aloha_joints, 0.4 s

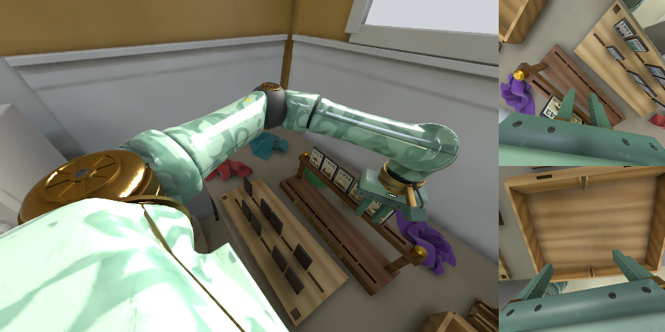R joints 101 80 -107 127 -126 96 18, 352 -355 981, 1 0 -100, 1 -100 0, 110. L joints 97 21 -95 89 123 -104 124, 493 72 1015, 0 0 -100, -39 92 0, 26. Torso joints 363. Base. Camera 108 66 1405, 45 58 -68, 79 -61 0
[1.685, 0.369, -1.651, 1.558, 2.147, -1.811, 2.160, 0.23, 1.770, 1.399, -1.872, 2.221, -2.193, 1.670, 0.319, 1.00, 0.363, 0.000, 0.000, 0.000]

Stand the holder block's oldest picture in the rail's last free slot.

[1.504, 0.488, -1.602, 1.882, 1.979, -1.828, 1.571, 0.23, 1.770, 1.398, -1.873, 2.222, -2.194, 1.671, 0.320, 1.00, 0.363, 0.000, 0.000, 0.000]
